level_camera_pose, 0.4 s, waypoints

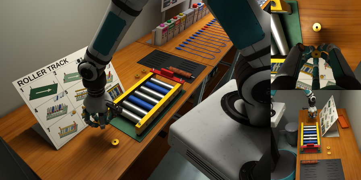R -137 583 527, 0 100 0, -100 0 1, 24, tips 0 -18 146, 18 -5 146, 13 17 145, -12 17 146, -18 -6 146. Base. Camera 662, -1 63 78, 100 1 0
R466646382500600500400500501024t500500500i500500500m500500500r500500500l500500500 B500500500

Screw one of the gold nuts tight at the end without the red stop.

R467640390500600500426500433009t500509495i484503492m491489493r508489492l514506492
